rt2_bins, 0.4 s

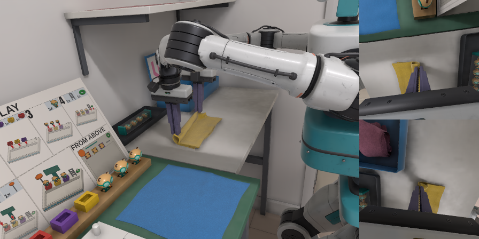R 540 -166 45, 2 9 -100, -100 -1 -2, 4. L 536 41 46, 2 -8 -100, 100 2 2, 5. Base. Camera 110 786 459, 44 -80 -40, -89 -45 -8

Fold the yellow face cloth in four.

0 136 128 111 128 133 128 218 137 128 110 127 132 128 231 128 128 128
